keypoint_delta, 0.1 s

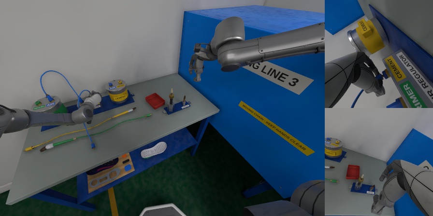R 143 310 514, -13 99 -2, -13 0 99, 27, tips 15 21 122, 17 81 123, 7 47 80, -11 43 71. L -490 536 650, -71 13 70, -70 1 -71, 1, tips 18 -40 121, 19 -66 122, 7 -48 68, -11 -47 60. Base. Camera 642, 0 71 70, 100 0 0

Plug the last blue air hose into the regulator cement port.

R500500501499501504501501495t500501500i500500500m500500500r500500500 L501515500504501502498501496t502466480i508536474m500501501r500501500 B500500500
